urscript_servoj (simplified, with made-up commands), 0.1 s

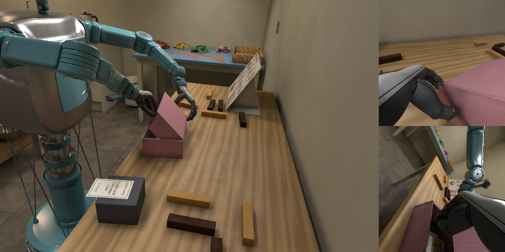R joints 100 18 -121 114 17 -42 61, 452 42 103, 42 3 -91, 30 94 17, 0, tips 11 45 121, 23 48 125, 3 54 126. L joints 83 40 -100 79 105 -30 36, 567 115 79, -26 -62 -74, -96 14 23, 62, tips 22 -9 125, 21 -86 125, 4 -86 125. Torso joints 322. Base. Camera 722 -946 576, -9 88 -46, 99 13 5
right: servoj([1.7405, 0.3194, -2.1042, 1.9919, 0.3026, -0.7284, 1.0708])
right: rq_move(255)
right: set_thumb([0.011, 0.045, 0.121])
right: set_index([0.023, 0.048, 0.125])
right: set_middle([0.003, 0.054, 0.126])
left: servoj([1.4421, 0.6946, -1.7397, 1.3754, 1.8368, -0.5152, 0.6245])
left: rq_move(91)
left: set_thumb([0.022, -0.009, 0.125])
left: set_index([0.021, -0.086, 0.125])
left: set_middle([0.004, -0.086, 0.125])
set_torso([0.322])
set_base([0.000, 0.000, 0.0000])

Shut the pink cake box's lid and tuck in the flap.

right: servoj([1.7274, 0.3440, -2.0931, 2.0893, 0.2531, -0.8181, 1.0773])
right: set_thumb([0.011, 0.037, 0.122])
right: set_index([0.025, 0.056, 0.127])
right: set_middle([0.003, 0.060, 0.126])
left: servoj([1.4361, 0.6922, -1.7517, 1.3816, 1.8191, -0.4990, 0.6321])
left: rq_move(131)
left: set_thumb([0.016, -0.015, 0.124])
left: set_index([0.021, -0.081, 0.125])
left: set_middle([0.004, -0.084, 0.125])
set_base([0.000, 0.000, 0.0001])
